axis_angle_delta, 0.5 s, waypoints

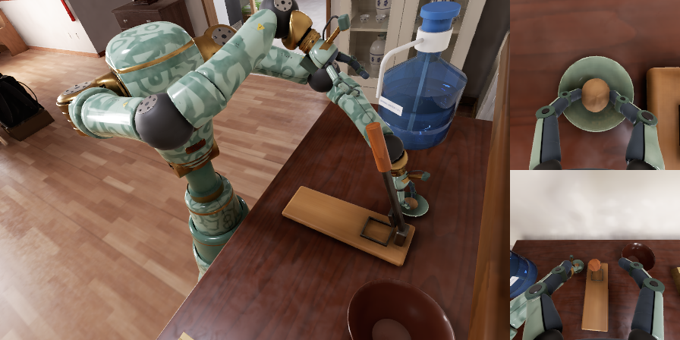R 421 210 415, 73 32 -61, 41 -91 2, 49, tips 0 -30 97, 0 30 97. L 492 371 27, 45 12 -88, 25 -97 -1, 25, tips 0 19 96, 0 -17 96. Camera 690 -158 659, -65 34 -68, 59 79 -17

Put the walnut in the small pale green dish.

right position: 0.0 0.0 0.0; gripper: 4.9; thumb: 0.0 0.0 0.0; index: 0.0 -0.1 0.0
left position: -1.0 -0.4 2.8; rotation: -0.28 0.96 0.01 0.1; gripper: 4.9; thumb: 0.0 1.1 0.0; index: 0.0 -1.2 0.0
